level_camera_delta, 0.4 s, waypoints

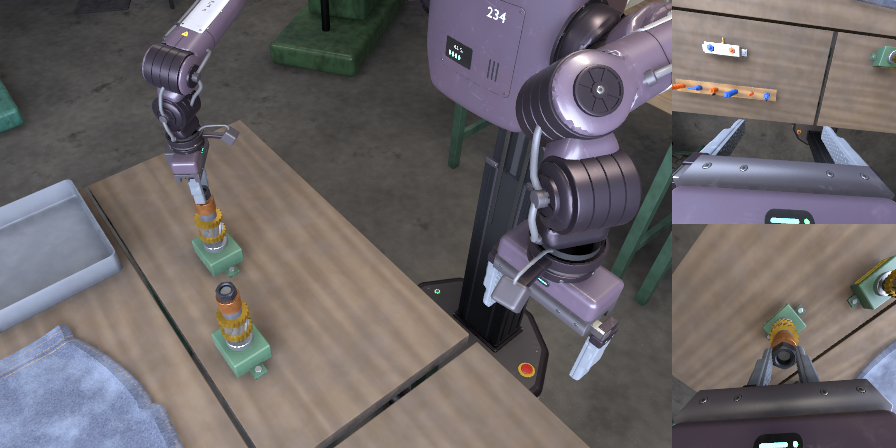R -307 790 861, 0 100 0, 0 0 -100, 31. L 196 546 356, 0 100 0, -61 0 79, 110. Base. Camera 993, -3 72 69, 100 4 0

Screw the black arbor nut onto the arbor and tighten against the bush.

R499502499500500500515 L500500500 B500500500
